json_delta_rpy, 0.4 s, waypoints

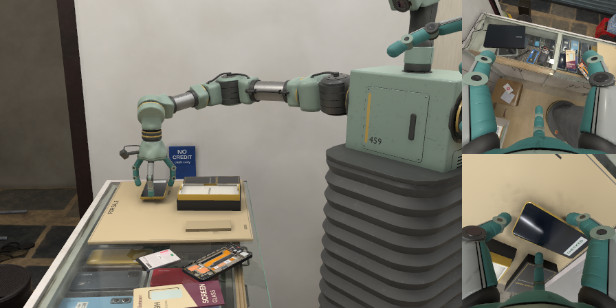R 421 -610 47, 2 -2 -100, -59 -81 1, 99, tips 0 -58 147, 50 28 147, -49 29 147. L 476 296 471, 68 -34 -65, -4 -90 43, 142, tips 0 82 147, 71 -41 147, -71 -41 147. Base. Camera 1065 596 552, -59 -75 -29, -78 62 0

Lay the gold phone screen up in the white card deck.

{"right": {"position": {"x": 0.6, "y": -0.3, "z": -18.3}, "rotation": {"roll": 0.7, "pitch": 0.8, "yaw": 0.0}, "grip": 0.70, "thumb": {"thumb_x": 0.0, "thumb_y": -0.1, "thumb_z": 0.0}, "index": {"index_x": 0.3, "index_y": 0.4, "index_z": 0.0}, "middle": {"middle_x": 0.1, "middle_y": 0.2, "middle_z": -0.1}}, "left": {"position": {"x": -1.0, "y": 0.9, "z": 0.2}, "rotation": {"roll": 0.0, "pitch": -0.1, "yaw": 0.0}}, "base": {"forward": 0.3, "left": 0.1, "turn_left": 0.0}}
